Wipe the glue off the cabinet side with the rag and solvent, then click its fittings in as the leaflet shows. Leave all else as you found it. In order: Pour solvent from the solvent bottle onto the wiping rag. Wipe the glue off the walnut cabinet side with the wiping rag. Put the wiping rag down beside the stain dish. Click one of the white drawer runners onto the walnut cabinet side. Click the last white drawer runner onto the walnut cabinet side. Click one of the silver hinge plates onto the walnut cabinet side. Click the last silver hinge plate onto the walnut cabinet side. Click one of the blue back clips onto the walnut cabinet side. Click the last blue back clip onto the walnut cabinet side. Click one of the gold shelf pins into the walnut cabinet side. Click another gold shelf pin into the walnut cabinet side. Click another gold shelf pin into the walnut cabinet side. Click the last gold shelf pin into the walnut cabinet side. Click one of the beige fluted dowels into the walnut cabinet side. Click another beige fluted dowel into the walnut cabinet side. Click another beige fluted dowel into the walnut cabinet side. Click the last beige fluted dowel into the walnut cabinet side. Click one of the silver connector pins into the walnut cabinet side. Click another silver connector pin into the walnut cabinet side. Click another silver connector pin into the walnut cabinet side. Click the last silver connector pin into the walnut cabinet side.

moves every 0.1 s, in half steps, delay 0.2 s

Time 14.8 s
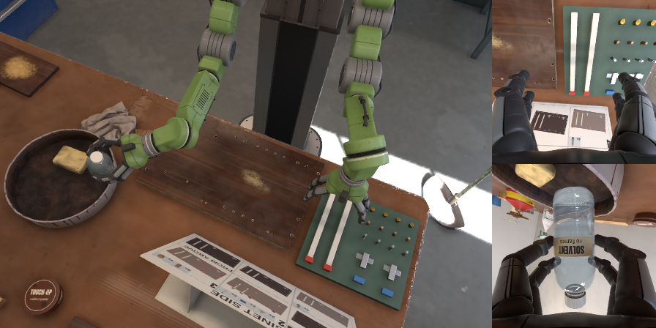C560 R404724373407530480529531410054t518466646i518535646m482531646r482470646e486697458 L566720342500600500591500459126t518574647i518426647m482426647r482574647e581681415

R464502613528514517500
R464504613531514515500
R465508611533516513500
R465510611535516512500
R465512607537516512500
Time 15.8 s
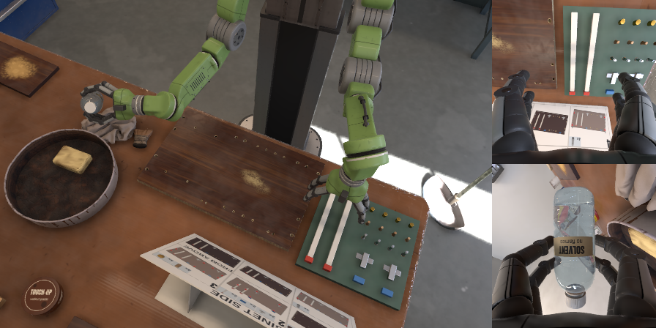C560 R387727426401511513501578437053t518466646i518535646m482531646r482470646e492702481 L566720342500600500591500459126t518574647i518426647m482426647r482574647e580681415

R484524555538510500500
R488524541534508497500
R493522527530506497500
R498520516524504498500
R499512506514502497500
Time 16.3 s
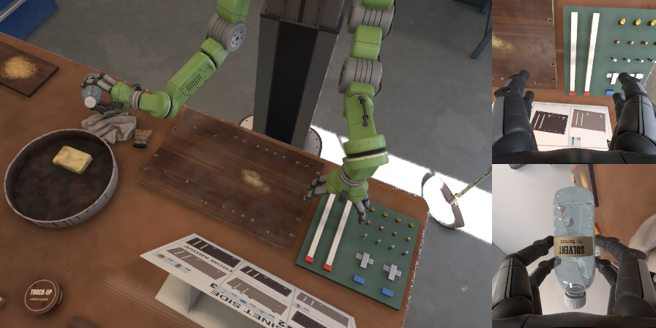C560 R382733442403505524497594467053t518466646i518535646m482531646r482470646e492703481 L566720342500600500591500459126t518574647i518426647m482426647r482574647e580681415

hold
hold
R502498500500500500500
hold
R502498502521500494500
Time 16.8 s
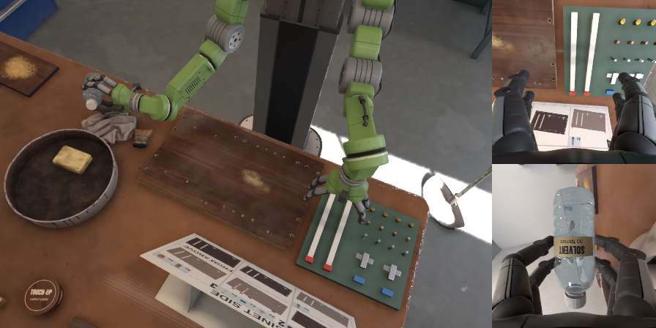C560 R382736444404504527498598478053t518466646i518535646m482531646r482470646e490703480 L566720342500600500591500459126t518574647i518426647m482426647r482574647e580681415

R502498502558498486500
R502498502578496480500
R502498502574498481500
R502498502562498484500
R500496500558498486500
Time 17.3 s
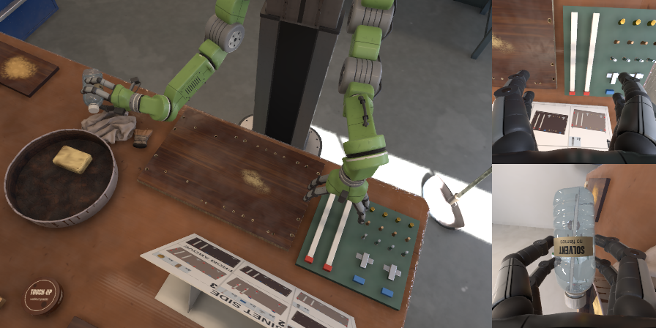C560 R382736444404504526509598518053t518466646i518535646m482531646r482470646e490702480 L566720342500600500591500459126t518574647i518426647m482426647r482574647e580681415

R500498502566498483500
R500498502581496478500
R502500502585496477500
R502498502574498481500
R502496500550498487500
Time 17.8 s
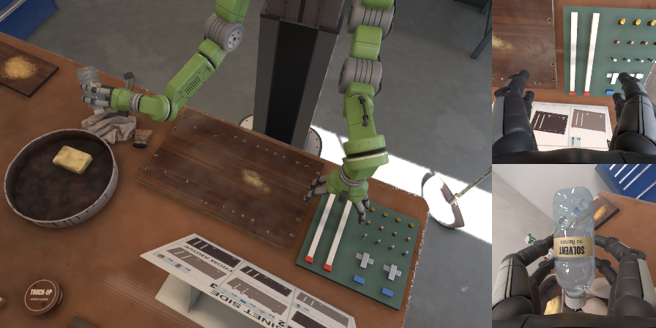C560 R382736444404504526522566571053t518466646i518535646m482531646r482470646e490701479 L566720342500600500591500459126t518574647i518426647m482426647r482574647e580681415

R502496500523498494500
R502498502506500499500
hold
hold
R500498500506500499500t500508498i500487497m500488498r500511498
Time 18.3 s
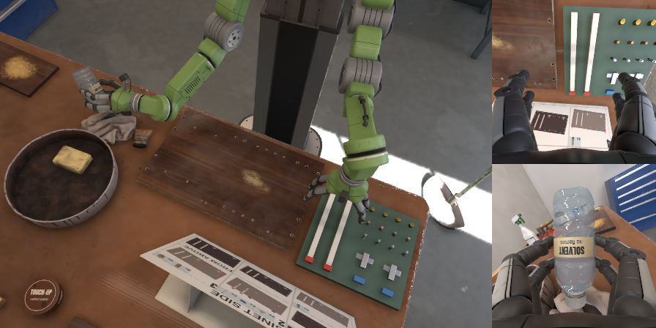C560 R382736444404503527526540588053t518466646i518535646m482531646r482470646e489700479 L566720342500600500591500459126t518574647i518426647m482426647r482574647e580681415

R500498500515498495500t500512497i500481495m500482496r500517496
R502496502517498496500t500512497i500480495r500518496
R502498502515500495500
R502498502500500500500i500482496
R500498502487500505500t500511498
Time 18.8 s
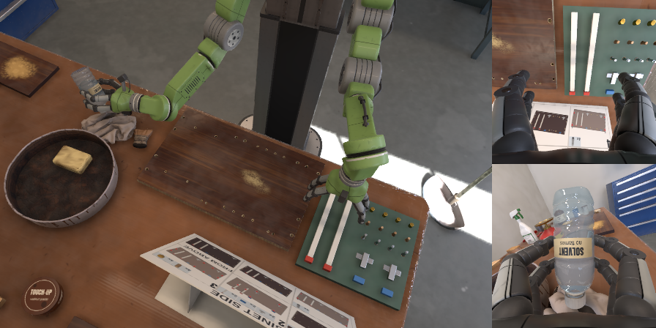C560 R382736444404503526526531591050t518467646i518533645m482528646r482472646e489700479 L566720342500600500591500459126t518574647i518426647m482426647r482574647e580681415

R502498502487500505500
hold
hold
hold
R502498502471502507500t500509498i500485497m500486496r500514497
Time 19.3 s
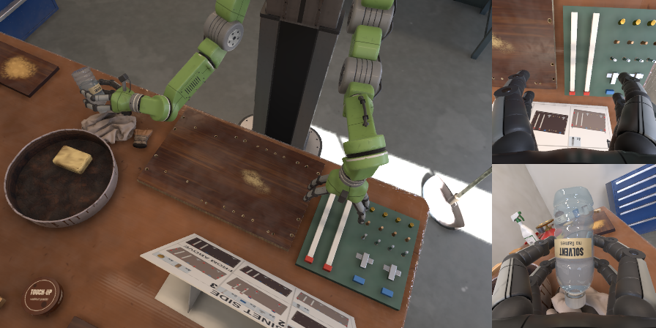C560 R382736444404503526526536590048t518468646i518532645m482528646r482472646e489700479 L566720342500600500591500459126t518574647i518426647m482426647r482574647e580681415

R502498502442502514500t500507499i500488498m500489498r500511498
R500498502420502520500t500506499i500490498m500491498r500509498
R500498502411504523500t500505499i500492498m500493498r500508498
R500496500419504522500t500504499i500493499m500494499r500507499
R502498500432502517500r500506499
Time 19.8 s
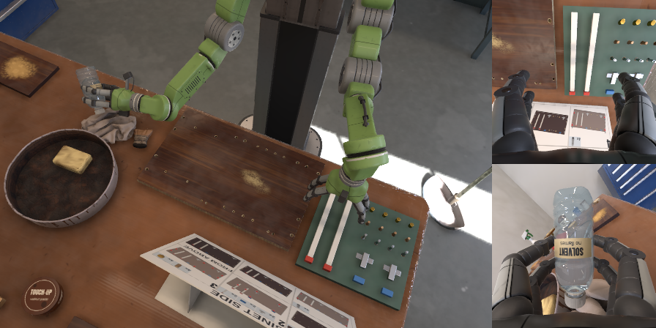C560 R382736444404504526522566572049t518467646i518533645m482528646r482472646e490701479 L566720342500600500591500459126t518574647i518426647m482426647r482574647e580681415

R502498502440502516500t500503499i500493499m500494499
R502498502438502516500r500506499
R500498502426504519500i500493499r500505499
R502496500415504521500m500494499
R502486496432500517500
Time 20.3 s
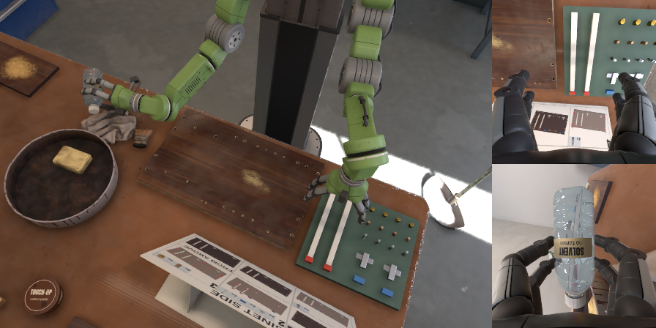C560 R382736444404504526507599511052t518466646i518534646m482530646r482471646e490702480 L566720342500600500591500459126t518574647i518426647m482426647r482574647e580681415

R505474488453498509500i500493499m500495499
R510468477463494504500t500503500
R516468461463492504500
R519472448462490502500
R523476436462490500500
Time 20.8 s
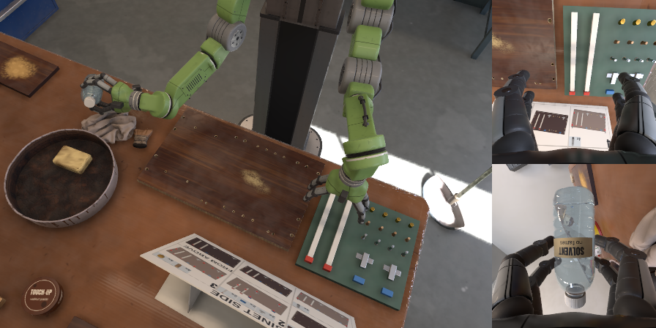C560 R383732441403506524497593464052t518466646i518535646m482530646r482471646e492703481 L566720342500600500591500459126t518574647i518426647m482426647r482574647e580681415

R526476424462488498500
R529478416462488496500
R531482409462486494500
R534484403463486492500
R534484399465486490500
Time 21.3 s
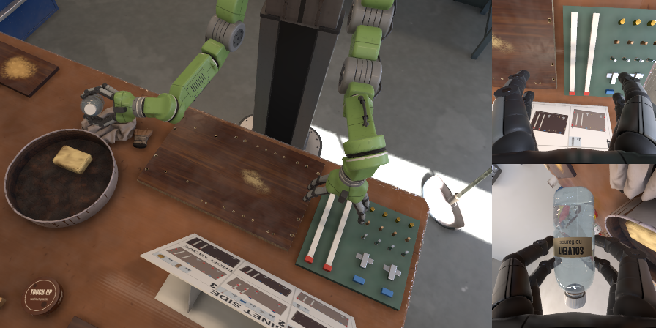C560 R389726421401513510502573432053t518466646i518535646m482530646r482471646e491702479 L566720342500600500591500459126t518574647i518426647m482426647r482574647e580681415

R537486395467486489500
R537490391467484487500
R537492391469484487500
R537494393471486485500
R537496393474486483500
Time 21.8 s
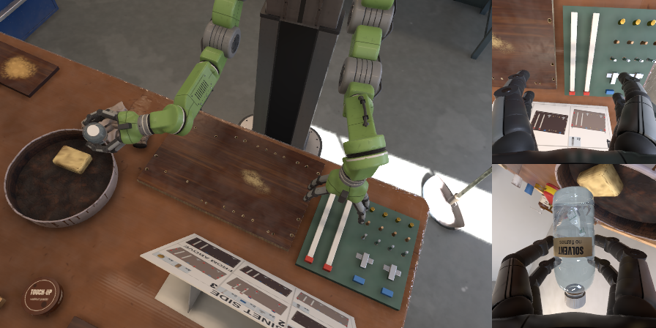C560 R398724393403522493517548414053t518466646i518535646m482530646r482471646e488701470 L566720342500600500591500459126t518574647i518426647m482426647r482574647e580681415

R535502393474486481500
R535510393476486481500
R537518393476484479500
R534530399478484478500
R531550411480484476500
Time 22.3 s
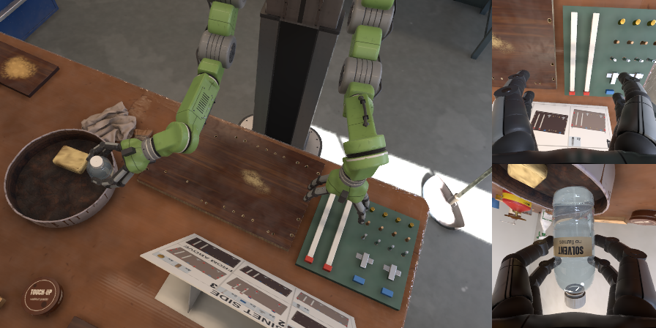C560 R406725367408531478531526408053t518466646i518534646m482530646r482471646e486697455 L566720342500600500591500459126t518574647i518426647m482426647r482574647e580681415

R526566426484486476500
R517574449490490479500
R509570473494494481500i500494500
R503554492497496488500
R502536502499496492500
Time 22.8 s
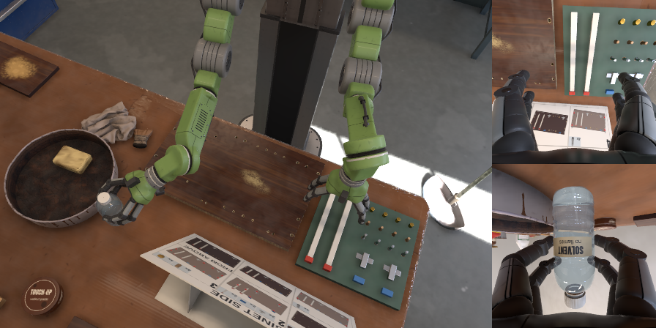C560 R414740344418543462544503410053t518466646i518534646m482530646r482471646e483691441 L566720342500600500591500459126t518574647i518426647m482426647r482574647e581681415

R500514504
R500504504
hold
hold
hold
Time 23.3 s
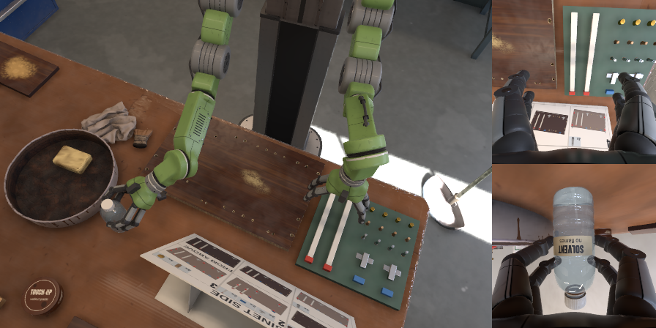C560 R414747343421547460546500411053t518466646i518535646m482530646r482471646e482691439 L566720342500600500591500459126t518574647i518426647m482426647r482574647e581681415

Rt500502500i500497500m500497500r500503500
Rt500501500i500500501m500500501r500501500
Rt500499500i500501500m500501500r500499500
Rt500498500i500501500m500502500r500498500
Rt500497500i500502500r500497500
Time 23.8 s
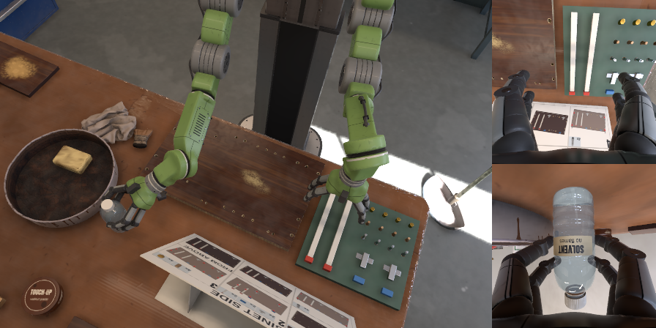C560 R414747343422547460546500411055t518465647i518536647m482531647r482470647e482691439 L566720342500600500591500459126t518574647i518426647m482426647r482574647e581681415

Rt500497500i500503500m500503500r500497500
Rt500492500i500508500m500511500r500489500
Rt500488500i500513500m500516500r500484500
Rt500491500i500510500m500514500r500486500
hold
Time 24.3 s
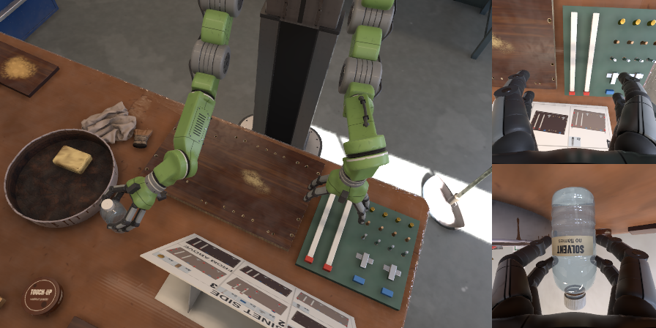C560 R414747343422547460546500411063t518460647i518540647m482535647r482465647e482691438 L566720342500600500591500459126t518574647i518426647m482426647r482574647e581681415

hold
hold
R511498509500498498500r500499500
R530496521502492496500
R548492539507486489500
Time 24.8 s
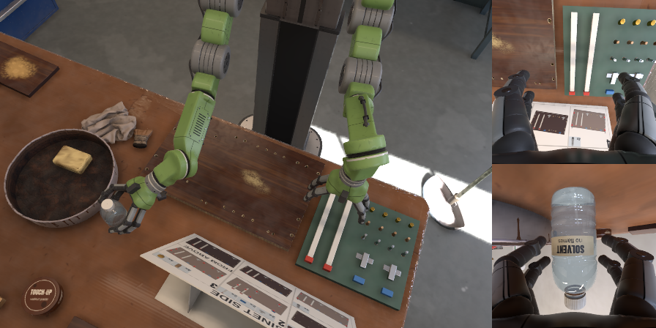C560 R414747343422547460546500411082t518451647i518549647m482548647r482452647e482691439 L566720342500600500591500459126t518574647i518426647m482426647r482574647e581681415

R557482552512482481500
R546472561515480475500
R524470565519480474500
R497472568521480472500
R477476572523480472500
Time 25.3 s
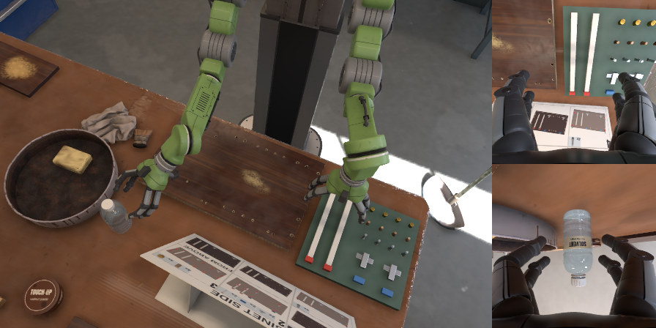C560 R426744354436561454558500418082t518451647i518549647m482548647r482451647e487696455 L566720342500600500591500459126t518574647i518426647m482426647r482574647e581681415

R461478582525482472500
R454482594527482473500
R449486601527482475500
R445490605525482476500
R443494605527482477500
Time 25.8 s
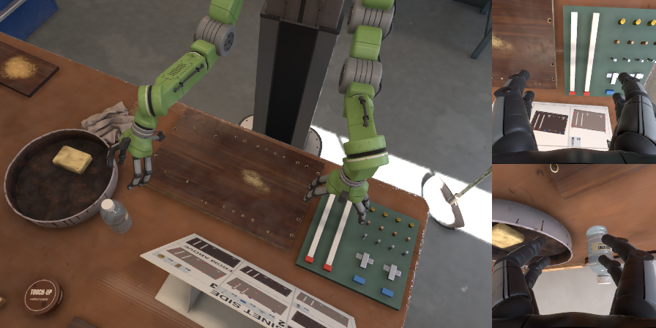C560 R419739375460583460571500429082t518451647i518549647m482548647r482451647e484694466 L566720342500600500591500459126t518574647i518426647m482426647r482574647e580681415

R441496607526482479500
R441498607526484481500
R443500607528484483500
R445502607528482483500
R445502607528482483500
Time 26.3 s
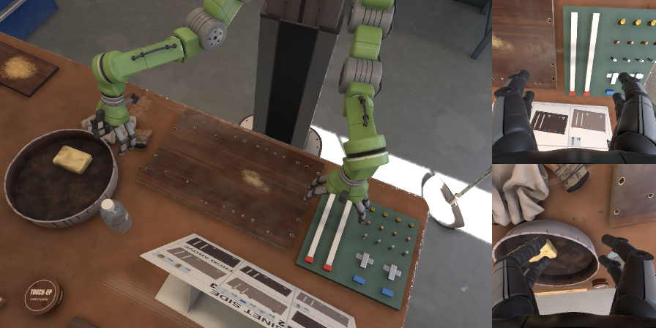C560 R407738399480594473580499440082t518451647i518549647m482548647r482451647e476690468 L566720342500600500591500459126t518574647i518426647m482426647r482574647e580681415

R449502601526484485500
R456502592525486489500
R466502573521488492500
R476502554517492494500
R486500535511496495500
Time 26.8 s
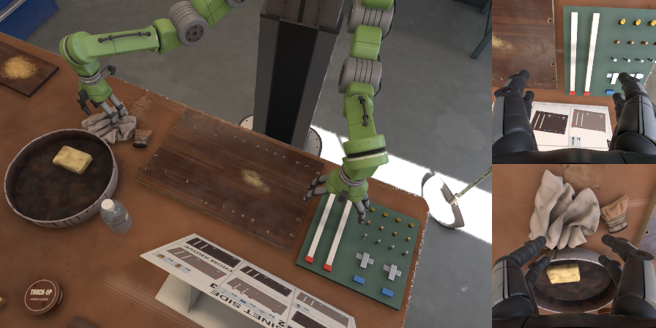C560 R394739427497600494589500454082t518451647i518549647m482548647r482451647e464685468 L566720342500600500591500459126t518574647i518426647m482426647r482574647e581681415

R494498517
hold
hold
hold
hold
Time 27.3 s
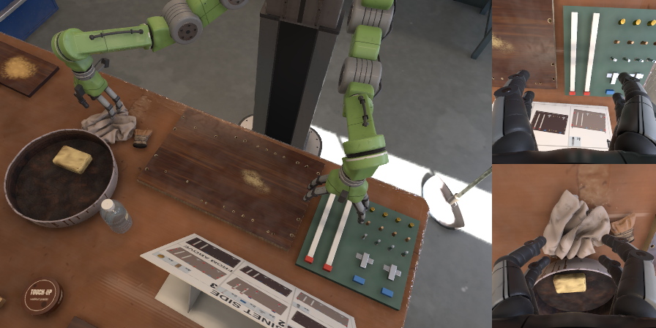C560 R391740433501600500590499457082t518451647i518549647m482548647r482451647e460683468 L566720342500600500591500459126t518574647i518426647m482426647r482574647e580681415

hold
hold
hold
hold
R502518500t500503500i500497500m500498500r500503500
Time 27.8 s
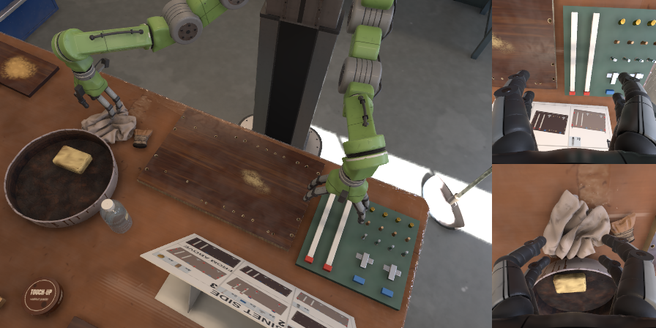C560 R391740433500600500590500457082t518451647i518549647m482548647r482451647e460683467 L566720342500600500591500459126t518574647i518426647m482426647r482574647e580681415

R502540500t500506500i500492500m500492500r500509500
R504564500t500502500i500499500m500498500r500502500
R504574500t500504500i500493500m500493500r500507500
R504572500t500499500i500501500m500502500r500497500
R502560500
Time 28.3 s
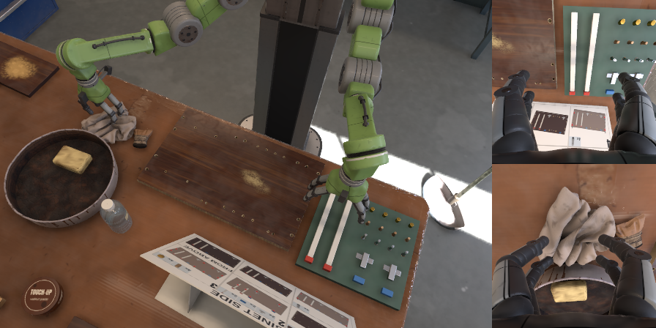C560 R392749433501600500590499457074t518455647i518545647m482544647r482456647e460685467 L566720342500600500591500459126t518574647i518426647m482426647r482574647e580681415

R502544502t500498500
R504530502
R504516502
hold
hold
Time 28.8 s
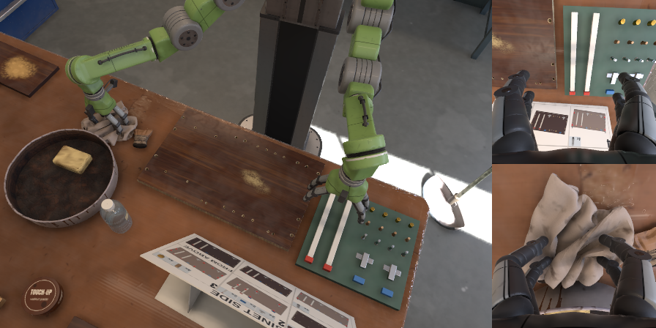C560 R392762433501600500590499457075t518455647i518545647m482545647r482454647e460689467 L566720342500600500591500459126t518574647i518426647m482426647r482574647e580681415

Ri500501500
hold
Rt500505500i500495500m500495500r500505500
Ri500496500
Rt500505500i500495500
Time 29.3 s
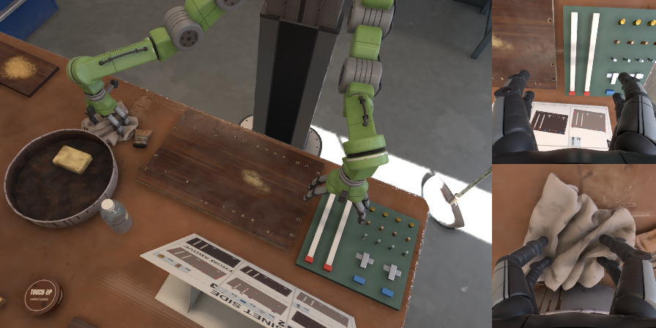C560 R392762433500600500590500457075t518455647i518546647m482545647r482454647e460689467 L566720342500600500591500459126t518574647i518426647m482426647r482574647e580681415

Rt500505500i500495500m500495500r500505500
Rt500505500i500495500m500495500r500505500
Rt500505500i500495500m500495500r500505500
Rt500505500i500495500m500495500r500505500
Rt500505500i500495500m500495500r500505500
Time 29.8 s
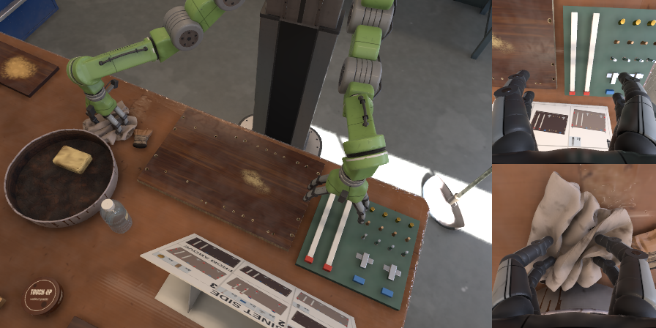C560 R392762433500600500590500457060t518463647i518538647m482538647r482461647e460689467 L566720342500600500591500459126t518574647i518426647m482426647r482574647e580681415

Rt500505500i500495500m500495500r500505500
Rt500505500i500495500m500495500r500505500
Rt500505500i500494500m500494500r500505500
Rt500505500i500494500m500494500r500505500
Rt500505500i500494500m500494500r500506500
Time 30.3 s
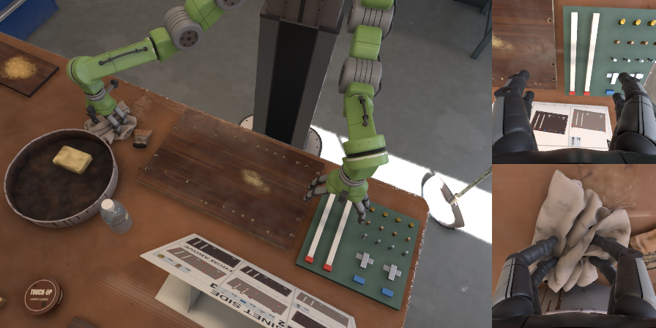C560 R392762433500600500590500457047t518470647i518532647m482533647r482467647e460689467 L566720342500600500591500459126t518574647i518426647m482426647r482574647e580681415

Rt500505500i500494500m500494500r500506500
Rt500505500i500494500m500494500r500506500
Rt500505500i500494500m500494500r500506500
Rt500505500i500494500m500494500r500506500
Rt500505500i500494500m500494500r500506500
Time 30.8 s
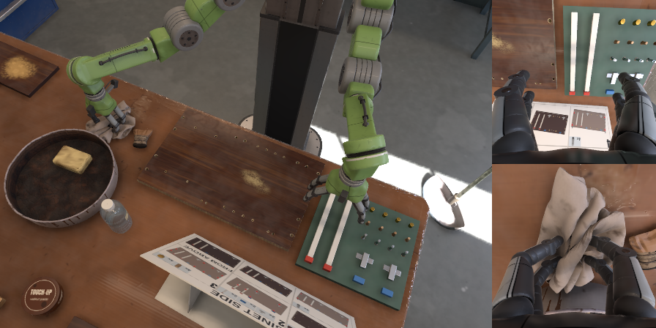C560 R392762433500600500590500457029t518478647i518523647m482524647r482475647e460689467 L566720342500600500591500459126t518574647i518426647m482426647r482574647e580681415

Rt500505500i500494500m500494500r500506500
Rt500505500i500494500m500494500r500506500
Rt500505500i500494500m500494500r500506500
Rt500505500i500494500m500493500r500506500
Rt500505500i500493499m500493499r500507499
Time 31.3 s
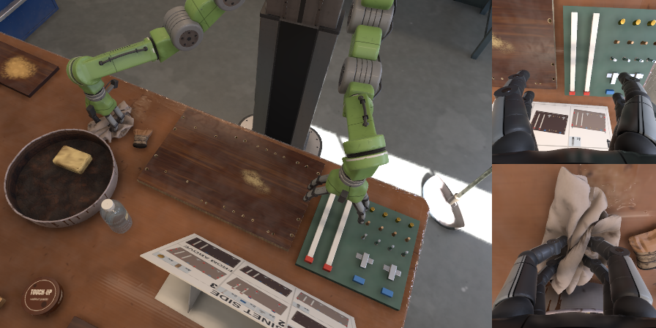C560 R392762433500600500590500457013t518486647i518515647m482516647r482483647e460689467 L566720342500600500591500459126t518574647i518426647m482426647r482574647e580681415

Rt500506500i500493499m500493499r500507499
Rt500506499i500493499m500493499r500507499
Rt500506500m500494500r500506500
Rt500507499i500493499m500493499r500507499
Rt500502499i500497499m500492499r500508499
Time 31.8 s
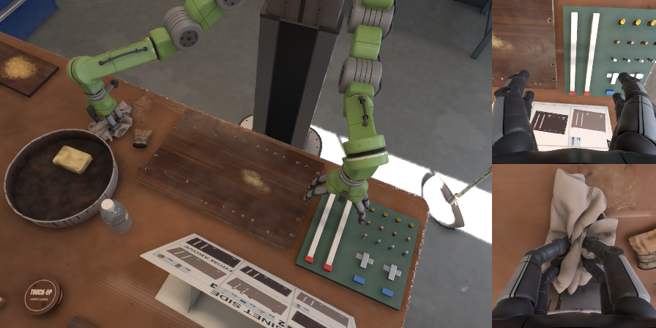C560 R392762433500600500590500457002t518492647i518509648m482510648r482489647e460689467 L566720342500600500591500459126t518574647i518426647m482426647r482574647e580681415

Rt500508497i500490496m500490496r500510496
Rt500520489i500472484m500473484r500527485
Rt500531481i500459471m500459470r500541471
Rt500535476i500454464m500454463r500546464
Rm500455464r500545465
hold
R500488502
R500466502m500455465
R500436500
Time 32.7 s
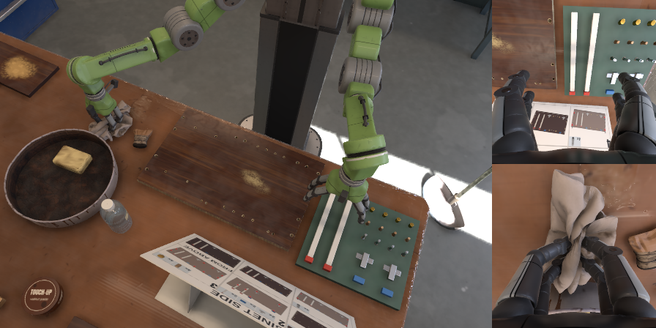C560 R392762433500600500590500457000t518493648i518509648m482507647r482491647e460689467 L566720342500600500591500459126t518574647i518426647m482426647r482574647e580681415

R502408500
R506390499
R513384495
R532400485e511474495
R559430470e529488495
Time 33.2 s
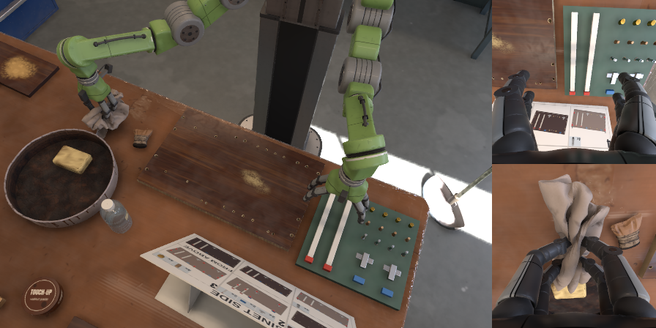C560 R392742433500600500590500457000t518493648i518509648m482507648r482491647e461685468 L566720342500600500591500459126t518574647i518426647m482426647r482574647e580681415

R587462457
R600484448
R606496445
R608500445
R608500445
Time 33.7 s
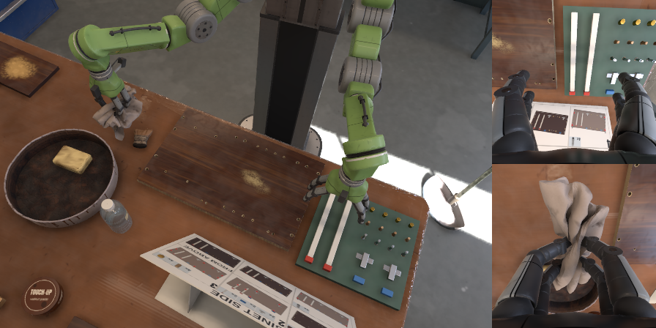C560 R408730424499600500590501457000t518493648i518509648m482507648r482491647e470682468 L566720342500600500591500459126t518574647i518426647m482426647r482574647e580680415

R606500445
R606500445
R608500447
R610500451
R613500455
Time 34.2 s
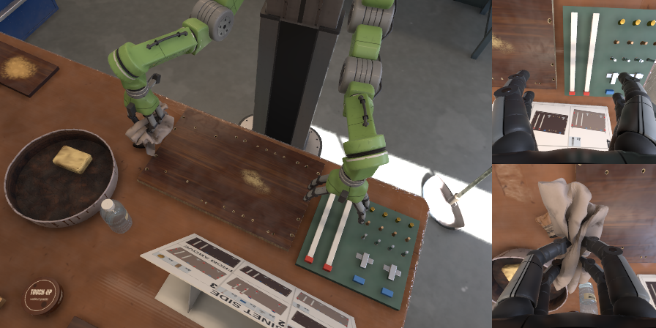C560 R437729408499600500590501457000t518493648i518509648m482507648r482491647e482682469 L566720342500600500591500459126t518574647i518426647m482426647r482574647e580681415

R615500459
R615500461
R614500467e519498494
R615500472e519500494
R617500476e519498492
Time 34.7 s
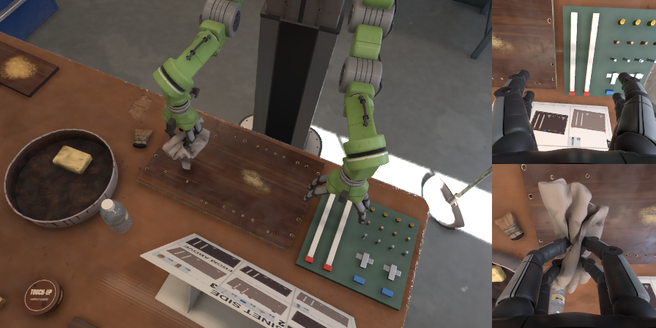C560 R465730397499600500590501457000t518493648i518509648m482507648r482491647e489680469 L566720342500600500591500459126t518574647i518426647m482426647r482574647e580680415

R619498478e519494488
R618502482
R612510483
R594524486
R567542491
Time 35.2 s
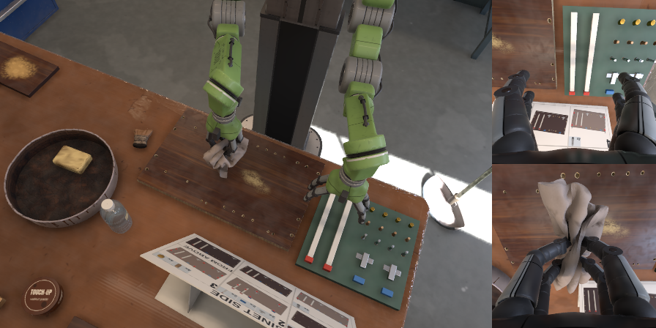C560 R492730391499600500590501457000t518493648i518509648m482507648r482491647e494679467 L566720342500600500591500459126t518574647i518426647m482426647r482574647e580680415

R539560496
R518568500
R506570503
R500570502
R498564502
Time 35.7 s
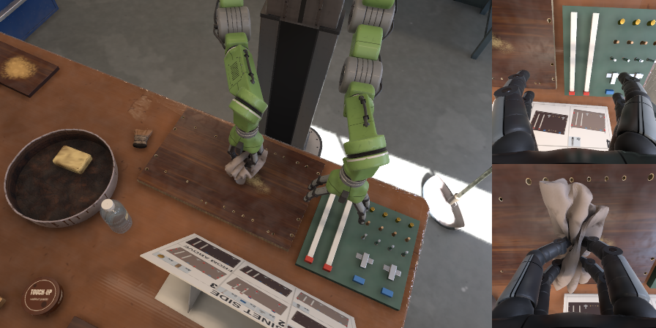C560 R507743388500600501590500457000t518493648i518509648m482507648r482491647e497682464 L566720342500600500591500459126t518574647i518426647m482426647r482574647e580680415

R500552502
R500536502
hold
hold
hold
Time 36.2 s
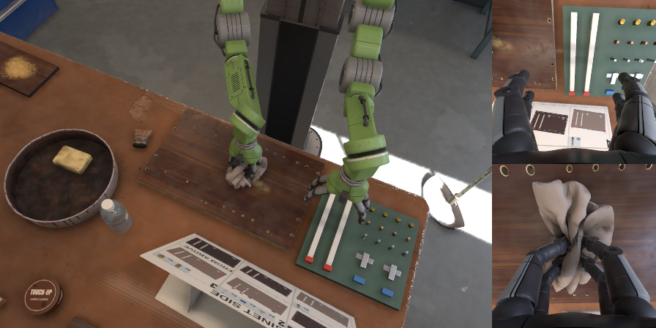C560 R507757388500600500590500457000t518493648i518509648m482507648r482491647e497687464 L566720342500600500591500459126t518574647i518426647m482426647r482574647e580680415

hold
R500500502
R500502502
R500506502
R503508492
R508508479
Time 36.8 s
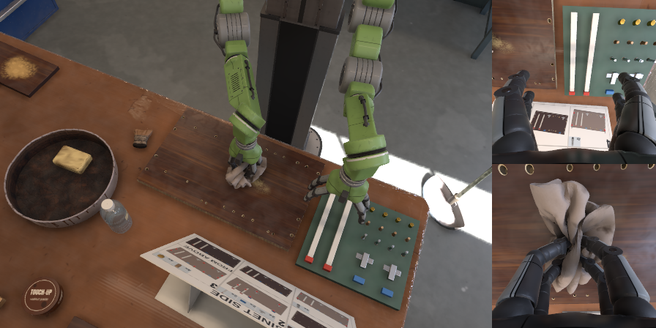C560 R507757388500600500590500457000t518493648i518509648m482507648r482491647e497687464 L566720342500600500591500459126t518574647i518426647m482426647r482574647e580680415

R522506460
R540506444
R555506437r500545466
R562506440
R559506456
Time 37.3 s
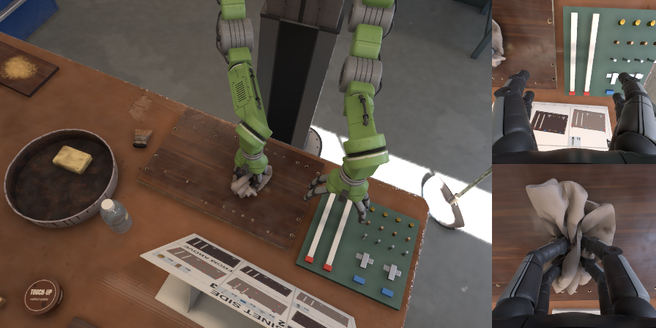C560 R513758378500600500590500457000t518493648i518509648m482507647r482491647e499686456 L566720343500600500591500459126t518574647i518426647m482426647r482574647e580680415

R549506473
R528506499
R506506525
R481506546
R457506564
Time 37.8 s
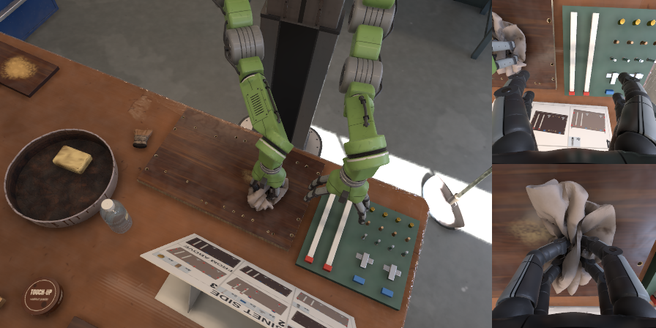C560 R524758370500600500590500457000t518493648i518509648m482507647r482491647e505682444 L566720342500600500591500459126t518574647i518426647m482426647r482574647e580680415

R443506571
R435508570
R438508554
R448508537
R469510511
